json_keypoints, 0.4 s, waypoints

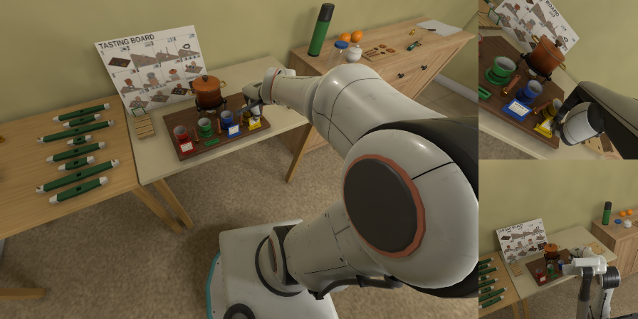R 580 -16 92, 16 -14 -98, 97 20 13, 0, tips 21 56 176, 23 75 178, 9 64 89, -14 61 80, -31 59 72. Base. Camera 12 144 614, 57 -10 -82, -17 -99 0
{"arm": {"points": [560.9, 0.8, 209.5, 569.9, -18.3, 91.0, 589.3, -14.3, 93.5], "thumb": [21.3, 56.2, 175.7], "index": [23.4, 74.6, 178.0], "middle": [9.2, 64.0, 89.3], "ring": [-14.3, 61.2, 79.7], "little": [-30.9, 59.0, 72.4]}, "base": [0.0, 0.0, 0.000]}

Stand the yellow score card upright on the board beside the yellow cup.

{"arm": {"points": [560.6, 3.3, 206.7, 569.5, -15.8, 88.1, 589.0, -11.8, 90.7], "thumb": [24.0, 70.0, 170.8], "index": [25.3, 61.1, 172.6], "middle": [9.2, 63.4, 89.5], "ring": [-14.7, 60.9, 79.7], "little": [-30.1, 58.8, 73.0]}, "base": [-0.2, 0.1, 0.000]}
